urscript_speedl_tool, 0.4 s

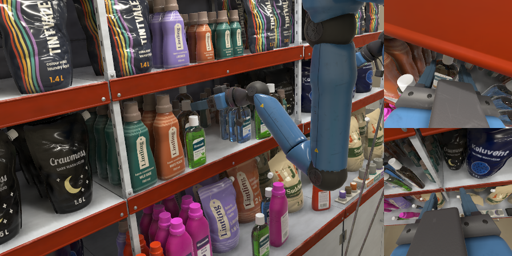R 581 241 1421, -56 60 57, 72 0 70, 57. L 4 266 1192, -81 21 54, 56 0 83, 57. Base. Camera 810, -2 28 96, 100 8 0

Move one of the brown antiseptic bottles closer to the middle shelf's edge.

speedl(in_tool([0.000, 0.000, 0.000, 0.00, 0.00, 0.00]), a=5) # right
rq_move(102) # right
speedl(in_tool([0.001, 0.000, 0.011, 0.01, 0.00, 0.00]), a=5) # left
rq_move(101) # left
set_base([0.000, 0.000, 0.000])
